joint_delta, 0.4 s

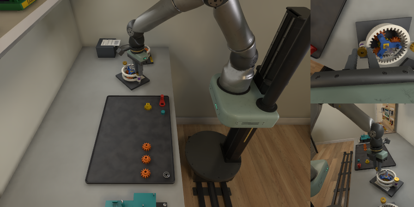R joints -34 35 -51 108 34 53 107, 523 -43 85, 0 0 -100, 64 -76 0, 23. Torso joints 512. Base. Camera 441 762 662, 0 -71 -71, -100 0 1

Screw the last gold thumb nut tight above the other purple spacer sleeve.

R447547414500574537837515 B500500500
